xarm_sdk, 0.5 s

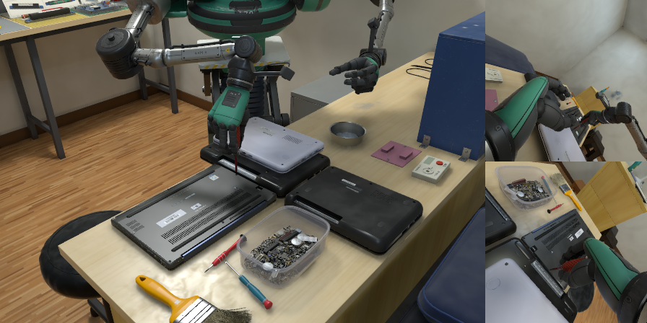R 494 -72 95, -13 0 -99, 84 -54 -11, 9, tips 15 33 124, 23 58 126, 6 56 125, -10 43 56, -22 42 51. L 363 211 207, 37 -93 -2, -93 -36 -3, 42, tips 15 -18 124, 23 -75 126, 6 -75 125, -10 -40 66, -21 -39 60. Base. Camera 1373 -137 584, -85 8 -51, 11 99 -2
right.set_servo_cartesian([493.8, -71.8, 94.9, -173.6, 4.0, 57.8])
right.set_gripper_position(83)
right.move_thumb(15.1, 32.9, 124.0)
right.move_index(23.4, 58.1, 125.6)
right.move_middle(5.9, 56.3, 124.7)
right.move_ring(-9.8, 43.5, 55.8)
right.move_little(-21.6, 42.3, 50.5)
left.set_servo_cartesian([362.9, 211.5, 206.9, -122.5, -87.8, -126.1])
left.set_gripper_position(370)
left.move_thumb(14.5, -18.1, 124.5)
left.move_index(23.2, -74.9, 125.6)
left.move_middle(5.9, -74.9, 125.4)
left.move_ring(-10.2, -40.4, 66.1)
left.move_little(-21.4, -38.8, 59.6)
base.move(0.0, 0.0, 0.0)

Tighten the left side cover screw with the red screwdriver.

right.set_servo_cartesian([493.5, -71.2, 101.2, -173.9, 4.5, 69.7])
right.set_gripper_position(5)
right.move_thumb(17.1, 49.1, 119.0)
right.move_index(21.6, 47.7, 121.3)
right.move_middle(5.9, 53.2, 123.6)
right.move_ring(-9.9, 43.6, 55.7)
right.move_little(-21.2, 42.4, 50.5)
left.set_servo_cartesian([363.2, 211.3, 206.7, -123.2, -87.8, -125.4])
left.set_gripper_position(372)
left.move_thumb(14.6, -18.2, 124.5)
left.move_middle(5.9, -75.0, 125.4)
left.move_ring(-10.2, -40.5, 65.6)
left.move_little(-21.1, -38.8, 59.6)
